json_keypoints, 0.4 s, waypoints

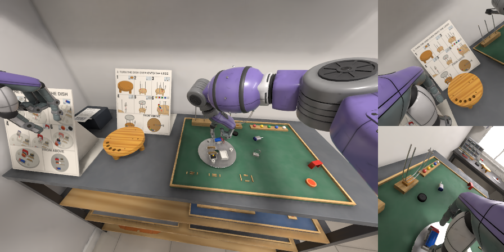R 575 -134 56, 0 4 -100, -6 -100 -4, 26, tips 16 18 125, 15 75 125, 7 44 74, -10 40 66. L 421 332 250, 1 0 -100, -99 15 0, 16, tips 15 -25 124, 15 -69 126, 7 -44 74, -10 -40 66. Base. Head 0 39. Camera 186 0 427, 78 0 -63, 0 -100 0
{"right": {"points": [574.7, -139.0, 176.0, 576.2, -111.0, 57.0, 573.5, -157.1, 55.1], "thumb": [15.5, 18.3, 124.6], "index": [14.9, 75.3, 125.2], "middle": [6.7, 43.7, 73.7], "ring": [-9.8, 39.9, 65.7]}, "left": {"points": [420.7, 331.5, 370.1, 403.3, 334.5, 250.1, 439.3, 329.1, 250.2], "thumb": [15.0, -24.6, 124.4], "index": [15.1, -68.6, 125.6], "middle": [6.7, -43.6, 73.6], "ring": [-9.9, -40.1, 66.1]}, "base": [0.0, 0.0, 0.000], "head": [-0.001, 0.681]}

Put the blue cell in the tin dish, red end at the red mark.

{"right": {"points": [574.1, -138.7, 156.8, 575.5, -111.0, 37.8, 572.7, -156.8, 36.0], "thumb": [15.4, 18.1, 124.6], "index": [15.5, 74.9, 125.2], "middle": [6.7, 43.7, 73.8], "ring": [-9.8, 39.9, 65.8]}, "left": {"points": [420.7, 331.8, 370.0, 403.3, 334.8, 249.9, 439.4, 329.4, 250.1], "thumb": [15.2, -24.7, 124.6], "index": [15.1, -68.4, 125.6], "middle": [6.6, -43.6, 73.3], "ring": [-9.9, -40.1, 66.2]}, "base": [0.0, -0.1, 0.000], "head": [0.001, 0.681]}
